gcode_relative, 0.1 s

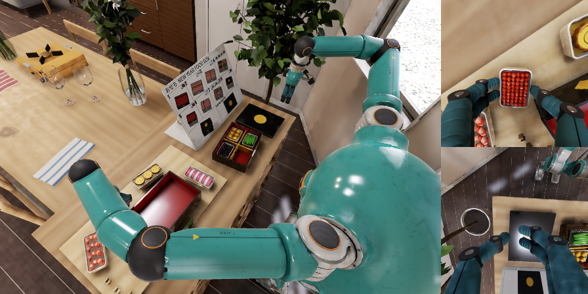R 429 -339 144, -1 0 -100, -23 97 0, 13, tips 0 -16 145, 12 15 147, -12 15 147. L 617 450 43, 0 1 -100, -49 -87 -1, 49, tips 0 34 145, 12 -32 147, -12 -32 147. Base. Camera 184 463 777, 36 -49 -79, -77 -64 4

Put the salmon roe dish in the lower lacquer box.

T1 G91 G1 X0.0 Y0.0 Z0.0 A0.0 B0.0 C0.0 S13.1
T2 G91 G1 X0.0 Y0.0 Z0.0 A0.0 B0.0 C0.0 S33.0
T2 M100 (index) 0.0 2.1 -0.2
T2 M100 (middle) 0.0 3.0 -0.2
